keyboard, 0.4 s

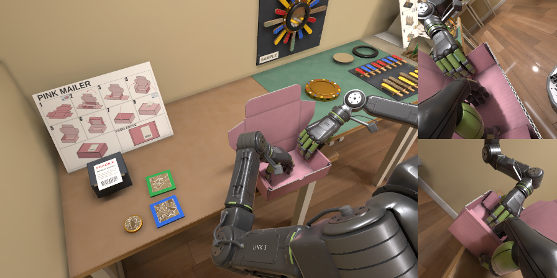R 303 755 672, -27 96 -4, -81 -25 -53, 17, tips 15 36 123, 22 69 127, 4 67 126, -15 63 125, -29 67 109. L 174 769 594, -1 100 -1, -88 -1 -47, 55, tips 15 -14 124, 21 -89 125, 4 -80 124, -12 -83 121, -28 -85 109. Base. Camera 786, -5 70 71, 100 8 0

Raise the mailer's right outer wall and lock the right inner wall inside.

R> d1 r1 w1 k1 j3 x17 thumb 5 27 -17 index 0 -13 -6 middle 0 -7 -3 ring 0 -5 -2 little 0 -1 0 L> x1
